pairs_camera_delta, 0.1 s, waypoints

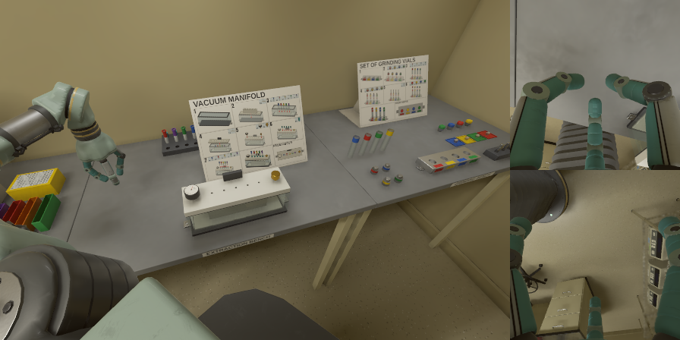R 530 178 57, 1 74 68, 89 30 -34, 142, tips 0 -84 145, 73 42 145, -72 42 146. L -429 20 686, 0 74 67, 35 -63 69, 30, tips 0 23 147, 20 -12 146, -20 -11 146. Base. Head 35 42. Camera 612, 0 -74 -67

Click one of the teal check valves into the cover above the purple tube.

R: rotation rx=-0.3 ry=-0.1 rz=-0.2 thumb thumb_x=+0 thumb_y=+0 thumb_z=+0 index index_x=-1 index_y=+0 index_z=+1 middle middle_x=+0 middle_y=-1 middle_z=+0 | L: position x=-1 y=+0 z=+1 rotation rx=-0.1 ry=+0.5 rz=+0.1 grip=+1 thumb thumb_x=+0 thumb_y=+0 thumb_z=+0 index index_x=+0 index_y=+0 index_z=+0 middle middle_x=+0 middle_y=+0 middle_z=+0 | base forward=-1 left=+25 turn_left=-2.3 | head pan=+0.1 tilt=+0.0
